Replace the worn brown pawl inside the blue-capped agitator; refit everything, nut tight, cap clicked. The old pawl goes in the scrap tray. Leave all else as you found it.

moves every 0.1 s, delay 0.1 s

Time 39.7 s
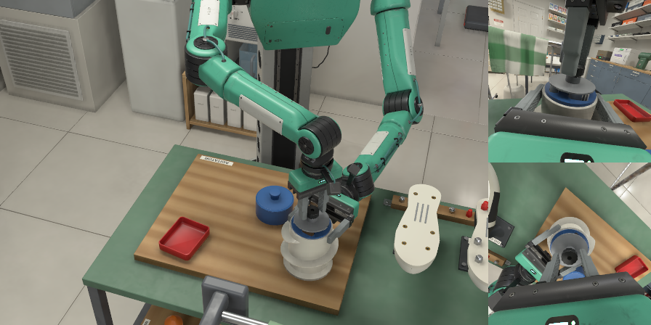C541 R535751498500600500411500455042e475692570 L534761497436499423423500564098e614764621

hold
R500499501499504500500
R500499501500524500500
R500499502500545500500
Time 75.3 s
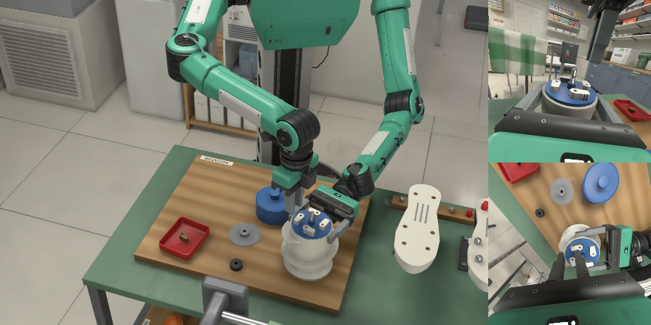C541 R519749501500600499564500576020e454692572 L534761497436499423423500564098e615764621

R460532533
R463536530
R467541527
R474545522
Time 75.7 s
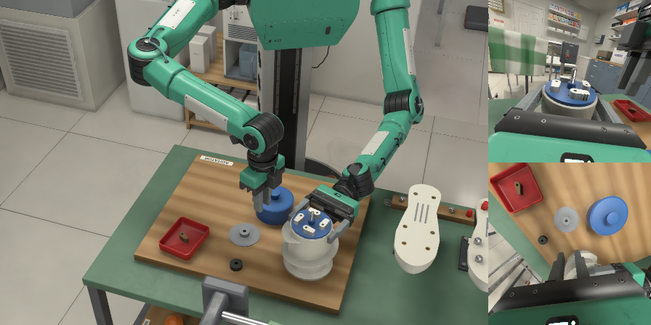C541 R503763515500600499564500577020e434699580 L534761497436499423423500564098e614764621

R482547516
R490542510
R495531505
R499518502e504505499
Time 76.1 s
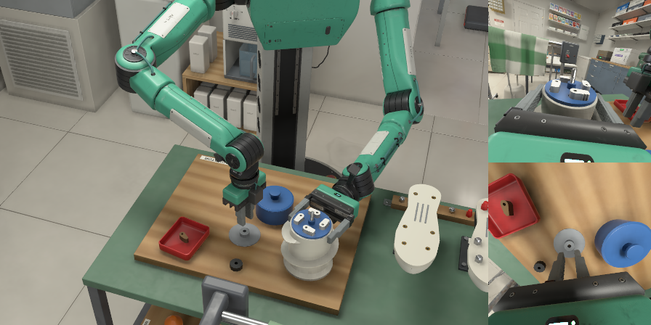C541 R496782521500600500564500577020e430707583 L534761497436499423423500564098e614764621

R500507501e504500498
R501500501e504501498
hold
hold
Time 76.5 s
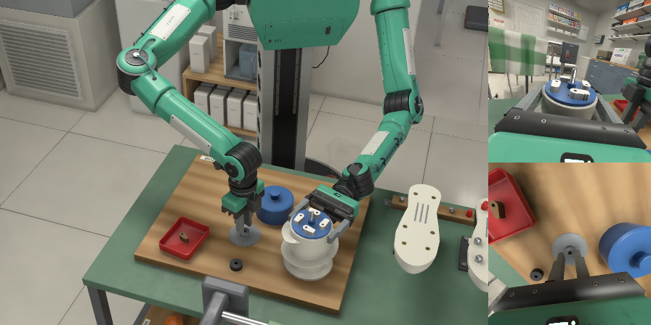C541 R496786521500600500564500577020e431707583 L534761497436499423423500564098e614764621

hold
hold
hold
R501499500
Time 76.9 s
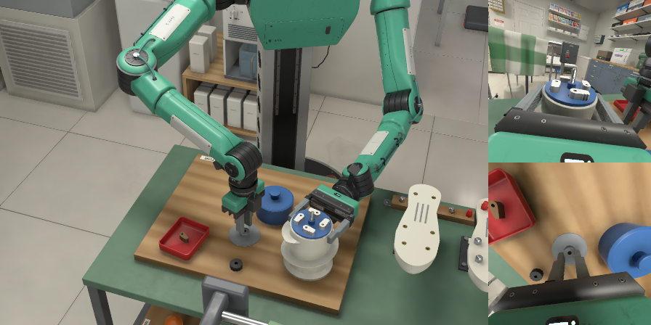C541 R496786521500600500564500577020e431707583 L534761497436499423423500564098e614764621

hold
hold
hold
R500499501500500500524
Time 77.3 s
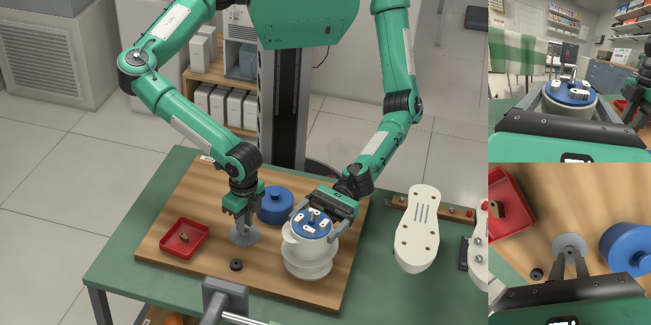C541 R496786521500600500564500577020e431707583 L534761497437499423423500563098e614764621

hold
hold
hold
R501502501
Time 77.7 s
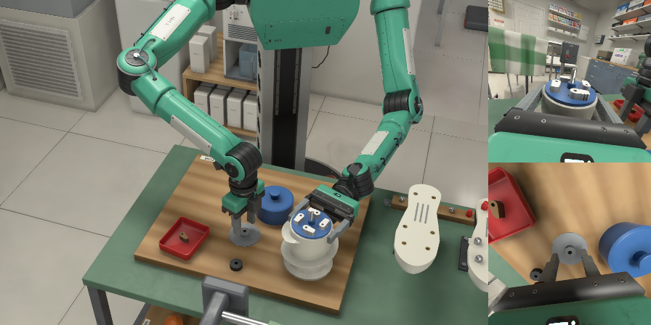C541 R496786521500600500564500577044e431707583 L534761497437499423423500563098e614764621

R501507500
R501511500
R501511500
R501508500
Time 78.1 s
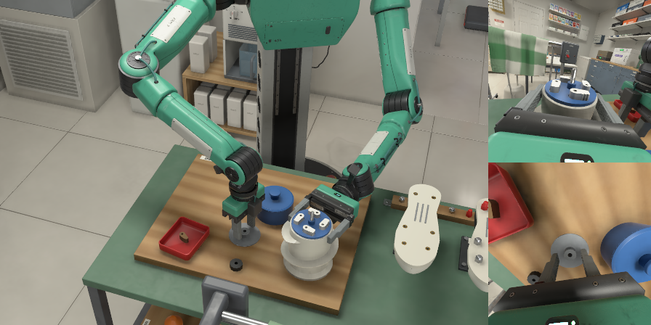C541 R496790520500600500564500577044e432709583 L534761497437499423423500563098e614764621

R500503501
hold
hold
R501499501
R501499501500500500460
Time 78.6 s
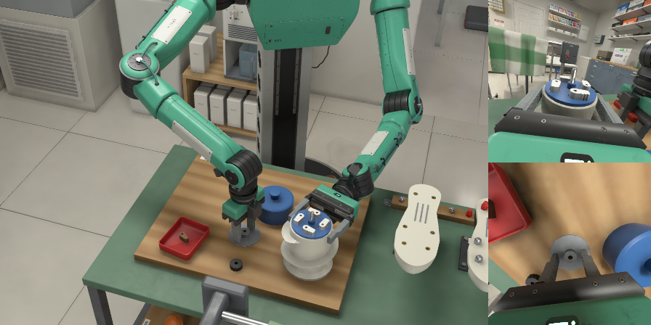C541 R496791520500600500564500577044e432710583 L534761497437499423423500563098e614764621

R501499501500500500460
R500499501500500500470
hold
R500496501
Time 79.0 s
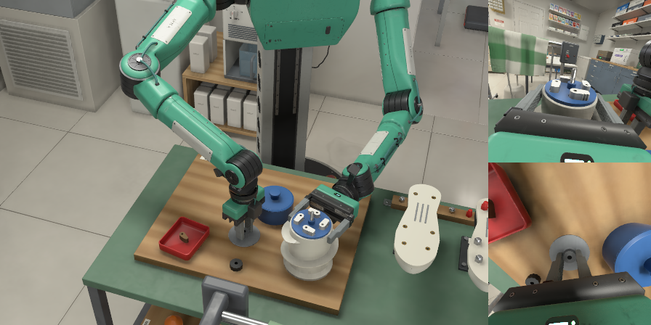C541 R496791520500600500564500577025e432710583 L534761497437499423423500563098e614764621

R501491501
R501477500
R502460500
R505445498
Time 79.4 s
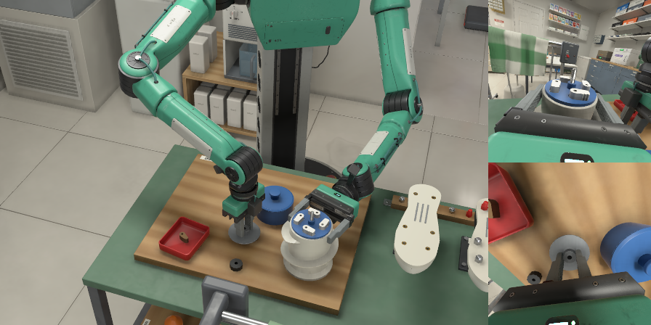C541 R496784520500600500564500577025e431705583 L534761497436499423423500564098e614764621

R508439497
R515437493
R524440488
R535449482
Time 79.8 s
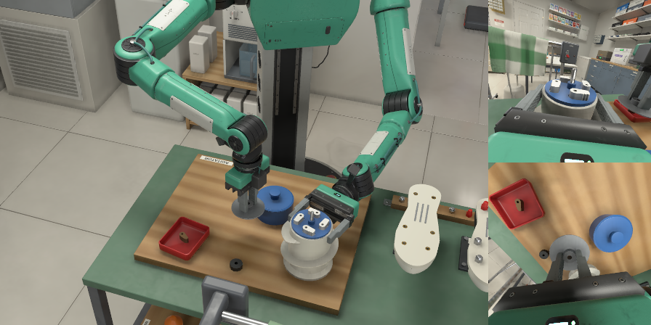C541 R501759517501600500564500576025e434695580 L534761497437499423423500563098e614764621

R545462476500500501500
R552475472
R555485471
R550494474
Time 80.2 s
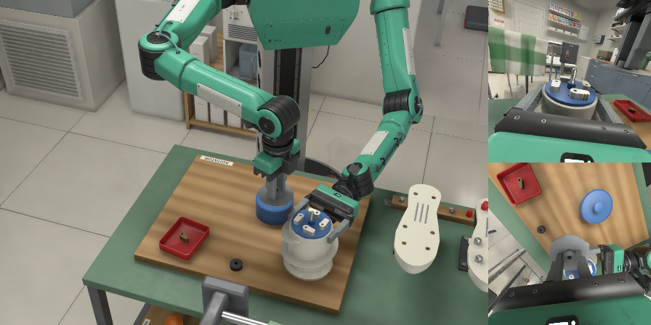C541 R520744506500600501564499576025e459689571 L534761497437499423423500563098e614764621

R539501479
R524507487
R509510495
R500509499
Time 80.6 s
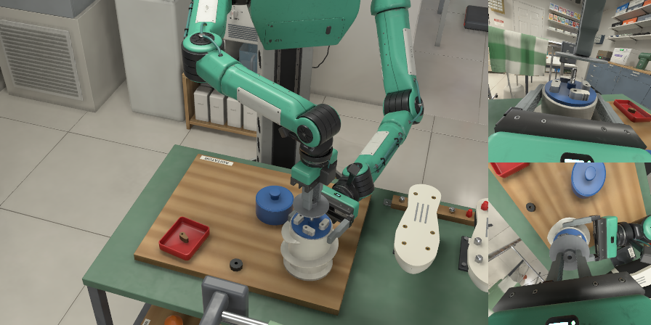C541 R535745498500600501565500576025e475690569 L534761497436499423423500564098e614764621

hold
hold
R500500502
hold
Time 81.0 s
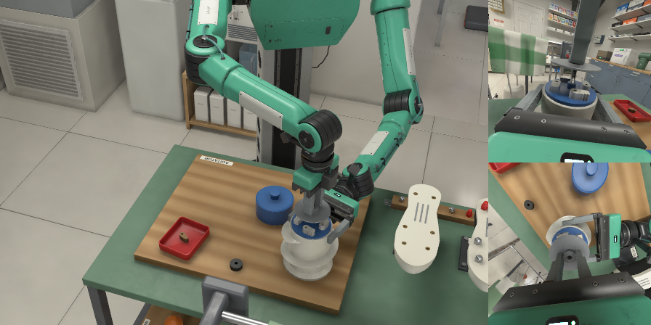C541 R535747498500600500564500576025e475691569 L534761497436499423423500564098e614764621

hold
hold
hold
hold
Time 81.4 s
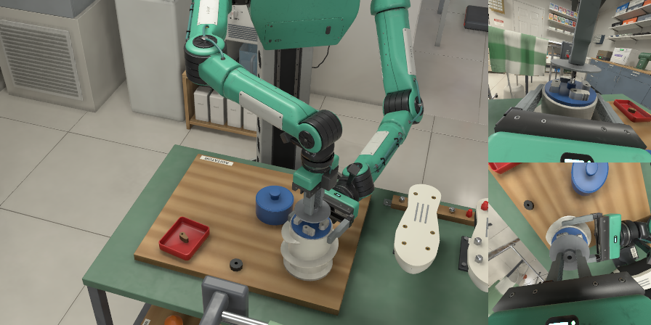C541 R535747498500600500564500576025e475691569 L534761497436499423423500564098e614764621

hold
hold
hold
hold
R499499502
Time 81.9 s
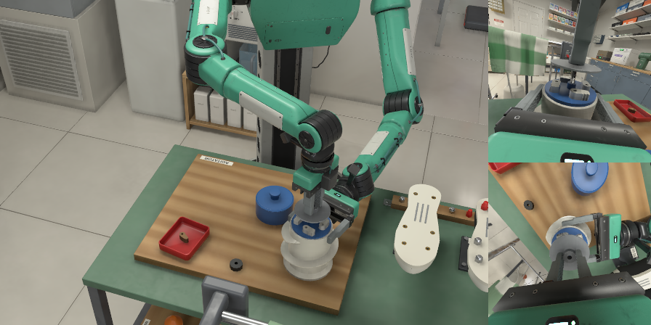C541 R535747498500600500564500576025e475691569 L534761497436499423423500564098e614764621

R499500502
R499502502
R500504502
R500506502
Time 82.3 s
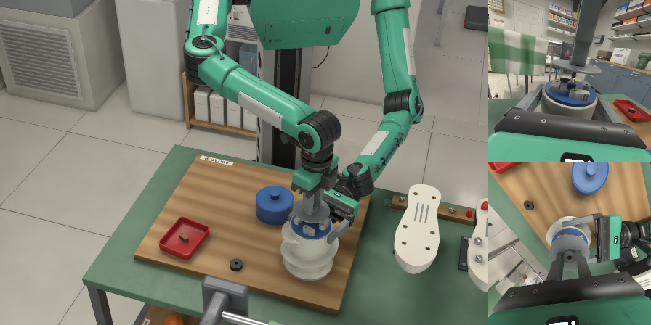C541 R534748498500600500564500576025e475691569 L534761497436499423423500564098e614764621

R500507501
R500512501
R500516501
R500520501
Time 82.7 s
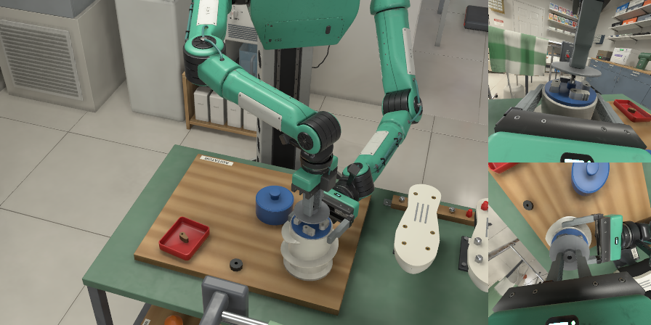C541 R534748498500600500565500576025e475692570 L534761497436499423423500564098e614764621

R500519501
R500506502
R499502502
R500502502
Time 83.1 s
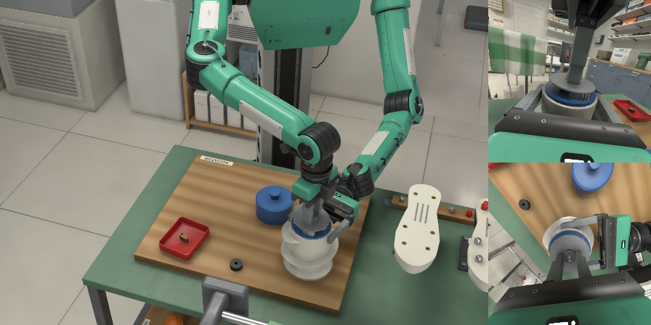C541 R535754498500600500564500576025e475695570 L534761497436499423423500564098e614764621

hold
hold
hold
R499501501500500500522
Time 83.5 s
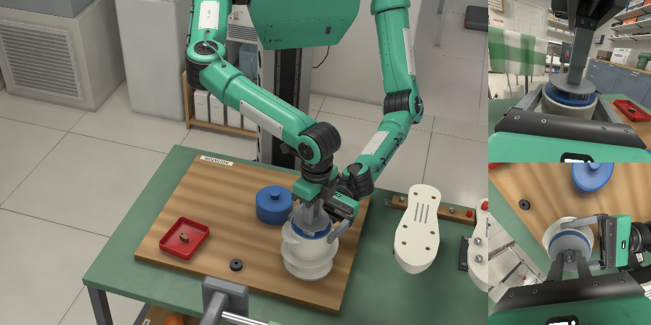C541 R535755498500600500564500576025e475695570 L534761497436499423423500564098e614764621

hold
hold
hold
R500493502
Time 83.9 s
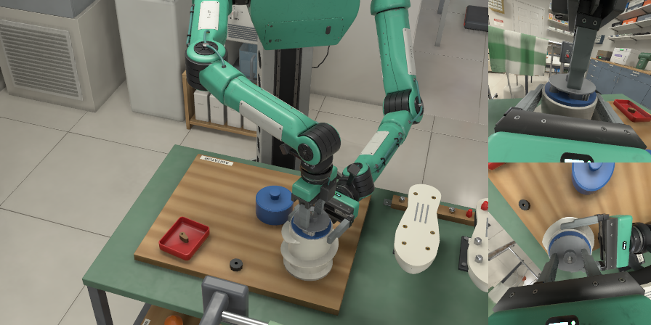C541 R534755498499600500564500576047e475695570 L534761497436499423423500564098e614764621

R500482502
R495475501500495500500
R487476500500487500500
R474489498500477499500
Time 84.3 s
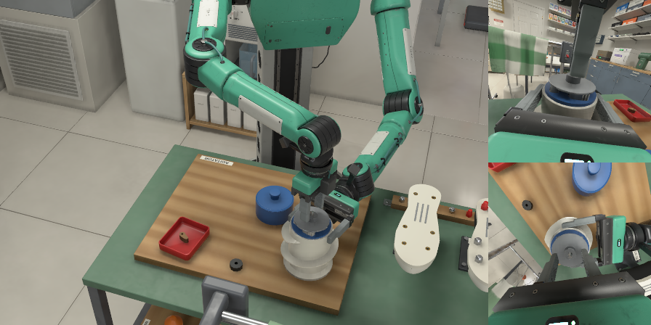C541 R533748498499600500560500580047e472691570 L534761497436499423423500564098e614764621

R460508497500468500500
R450524496500464500500
R447534496500462500500
R448539496500462500500
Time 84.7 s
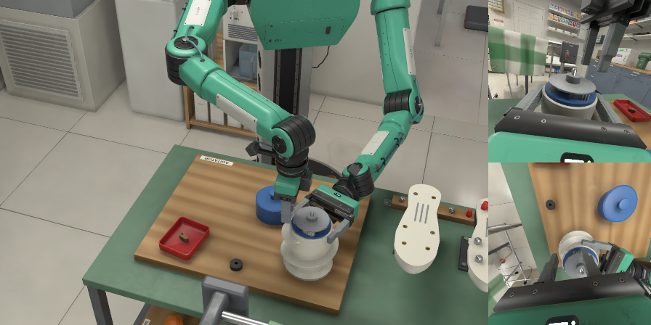C541 R515753496500600500517500599047e458695572 L534761497436499423423500564098e614764621

R452542497499462500500
R457546497499461500500
R466550498500461500500
R478546499500466500500
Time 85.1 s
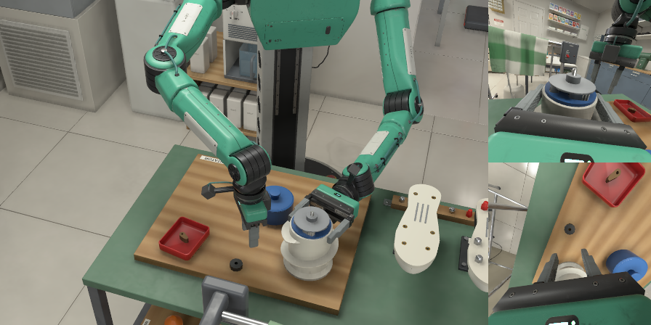C541 R495773495500600500460500592047e449704575 L534761497436499423423500564098e614764621

R489535500500473500500
R497520501499482500500
R500507501499492500500
R500501501
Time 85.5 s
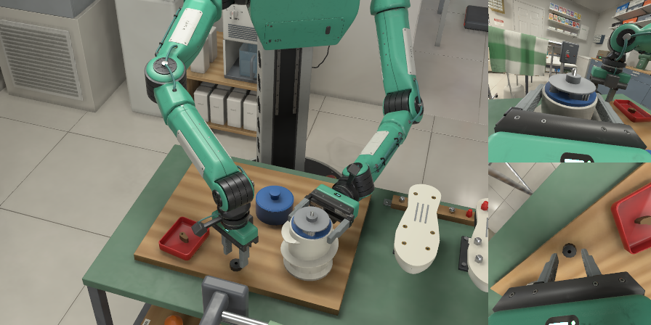C541 R491786495500600500432500573047e449709576 L534761497436499423423500564098e614764621

hold
hold
hold
hold
hold
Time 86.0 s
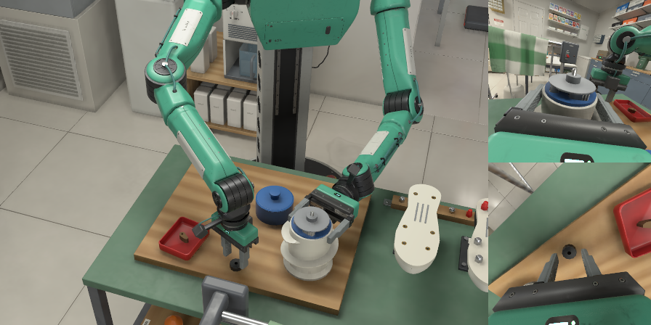C541 R490786495500600500431500572047e449709576 L534761497436499423423500564098e614764621

R501498501
hold
R501498501
hold
hold
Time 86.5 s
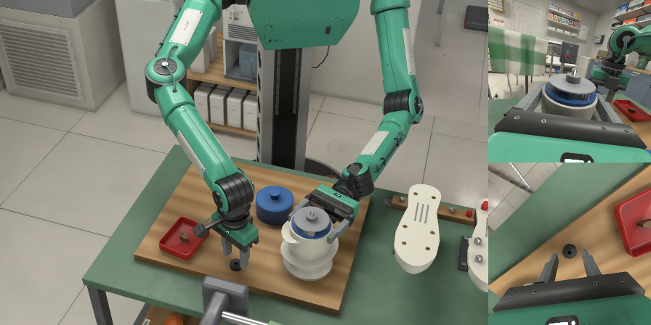C541 R491786495500600500431500572047e449709576 L534761497436499423423500564098e614764621

R501505501
R501510501
R501512502
R500510502
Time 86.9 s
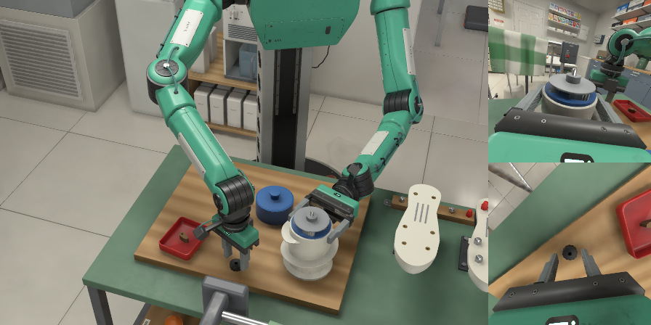C541 R491789495500600500431500572047e451711576 L534761497436499423423500564098e614764621

R500506501
R500502501
hold
hold
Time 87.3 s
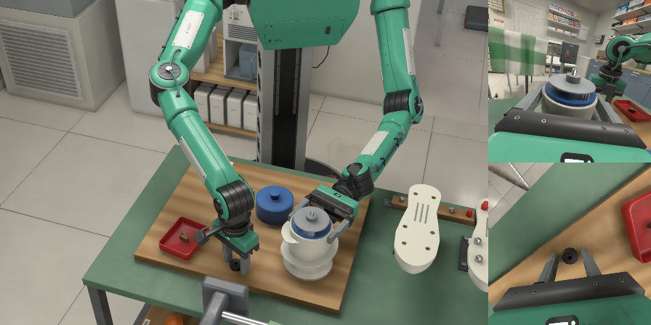C541 R491792495500600500431500572047e451712576 L534761497436499423423500564098e614764621

R500498501500500500460
R500498501500500500460
R501499501500500500460
R501499501500500501490
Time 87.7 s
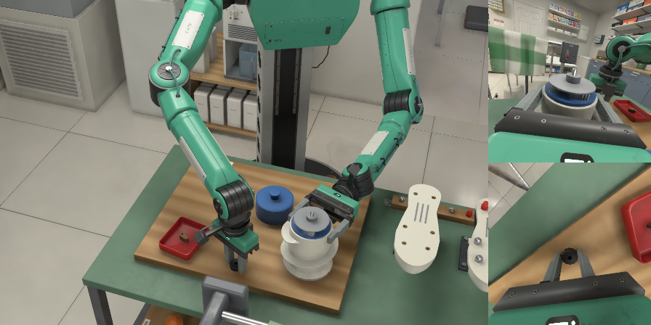C541 R491792495500600500431500572029e451712576 L534761497436499423423500564098e614764621

R500498502500500501490
R500493502500500500490
R501485501500498500500
R503469501500492500500
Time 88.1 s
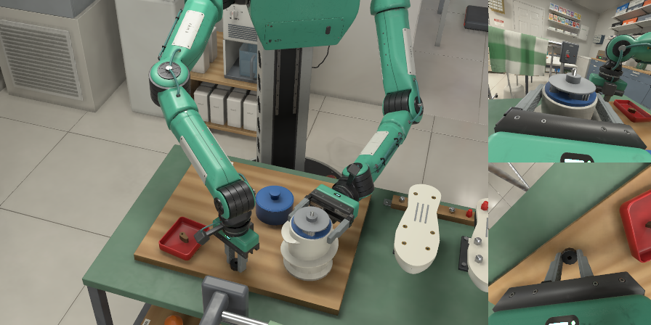C541 R491790495500600500431500572029e451711576 L534761497436499423423500564098e614764621

R508453502500486500500
R518443503500478500500
R528442504500472500500
R538445505500469500500
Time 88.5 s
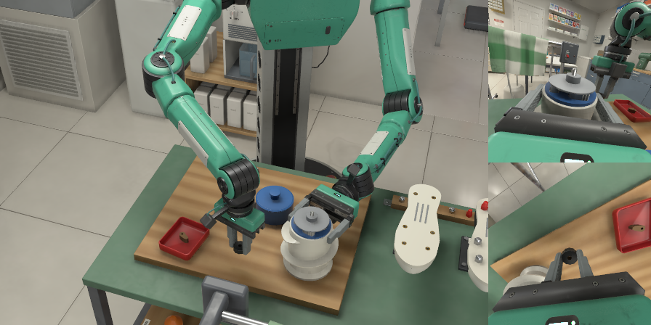C541 R496770495500600500414500551029e450700574 L534761497436499423423500564098e614764621

R545451505500469500500
R551456506500469501500
R553459506500469501500
R551466506500469500500
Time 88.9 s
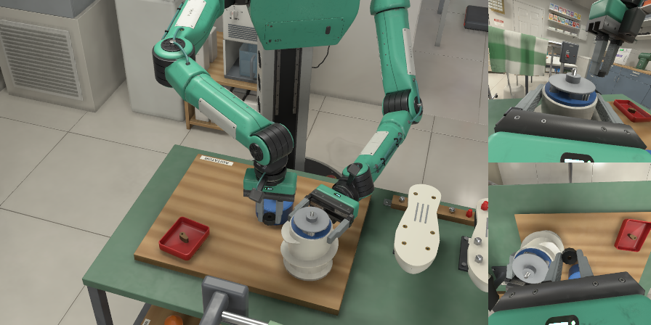C541 R513752496500600500401500513029e458693572 L534761497436499423423500564098e614764621

R547477506500470500500
R534495505500475500500
R520510503500481500500
R507515502500490499500
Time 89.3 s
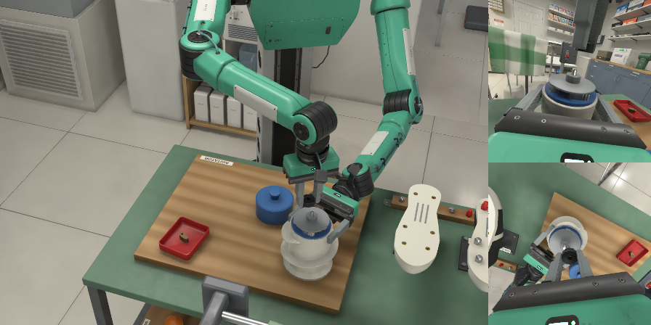C541 R534743498499600500406499467029e475689569 L534761497436499423423500564098e614764621

R502512501
R499506501
hold
hold
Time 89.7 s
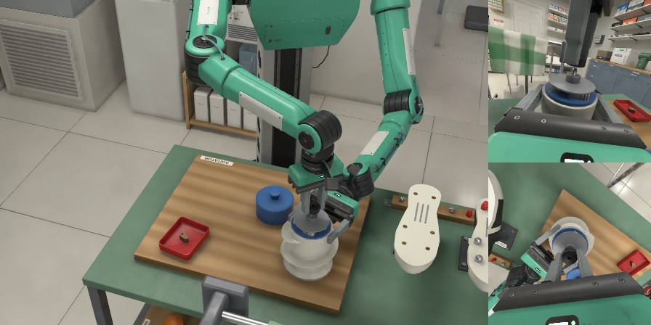C541 R535748498500600500408500461029e475691569 L534761497436499423423500564098e614764621

hold
hold
hold
hold
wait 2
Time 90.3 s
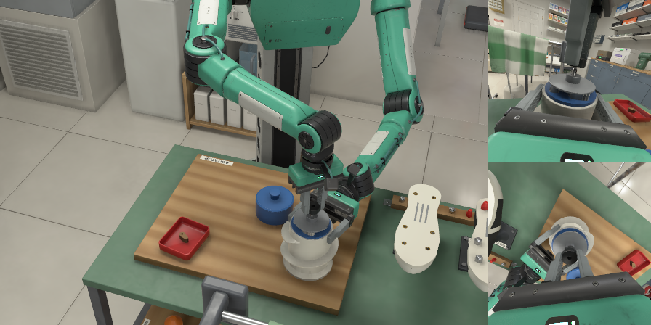C541 R535747498500600500408500462029e475691569 L534761497436499423423500564098e614764621

hold
R500500502
hold
hold
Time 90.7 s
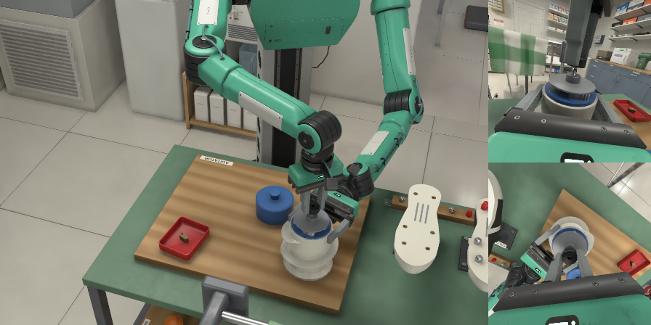C541 R535748498500600500408500462029e475691569 L534761497436499423423500564098e614764621

hold
R499499501
R499500501
R500502501
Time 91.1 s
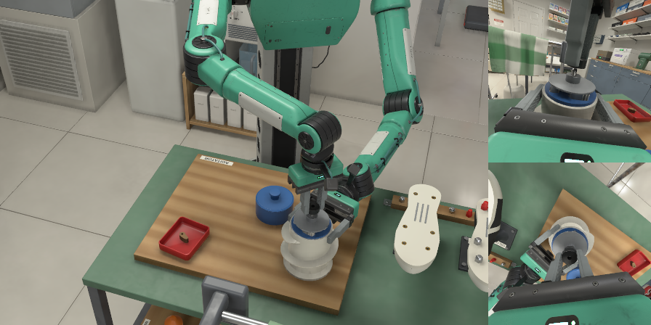C541 R535748498500600500408500462029e475691569 L534761497436499423423500564098e614764621

R500503501
R500504501
R500505501
R500504501
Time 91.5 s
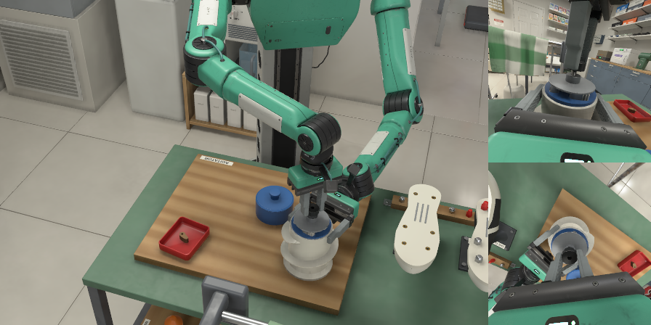C541 R534750498500600500408500462029e475692570 L534761497436499423423500564098e614764621

R500503501500503500500
R500501501499523500500
R500501501500546500500
R500501501500556500500
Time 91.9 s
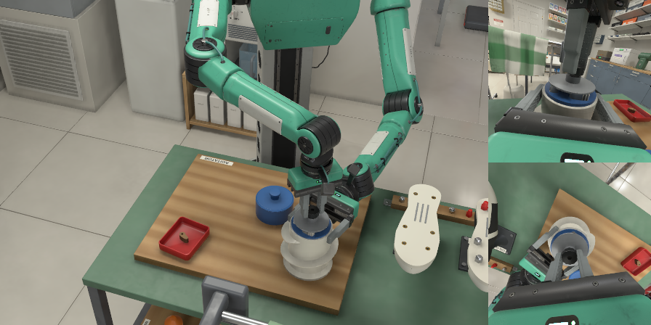C541 R534751498500600500401500484029e475693570 L534761497436499423423500564098e614764621

R500501501500558500500
R500501501500558500500
R500501501500559500500e505497499
R500501501500559500500
